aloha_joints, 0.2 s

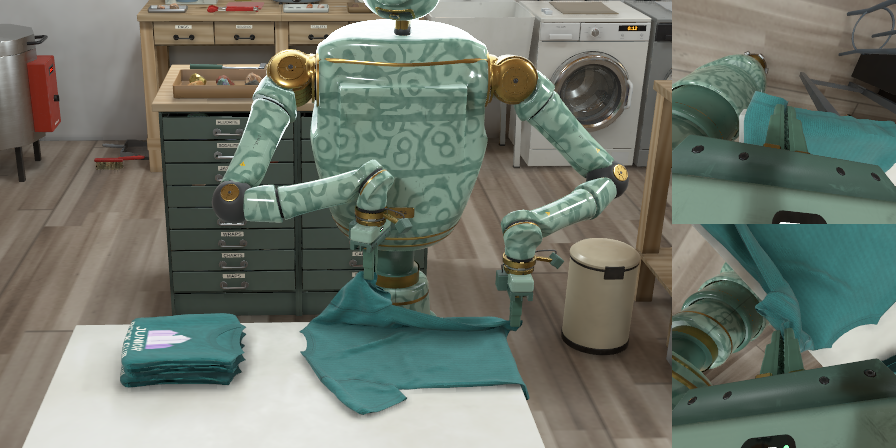R joints 47 27 -82 129 94 -129 76, 249 -71 911, -1 0 -100, 90 -44 -1, 4. L joints 15 49 -51 119 70 -103 -4, 282 243 813, 0 1 -100, 100 -2 0, 3. Torso joints 405. Base. Camera 2121 -178 1803, -92 2 -38, 2 100 1
[0.256, 0.861, -0.896, 2.085, 1.213, -1.796, -0.071, 0.02, 0.821, 0.471, -1.436, 2.245, 1.641, -2.245, 1.326, 0.03, 0.405, 0.000, 0.000, 0.000]

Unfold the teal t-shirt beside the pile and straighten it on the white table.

[0.256, 0.861, -0.897, 2.084, 1.214, -1.797, -0.071, 0.00, 0.816, 0.471, -1.412, 2.199, 1.624, -2.218, 1.303, 0.01, 0.405, 0.000, 0.000, 0.000]
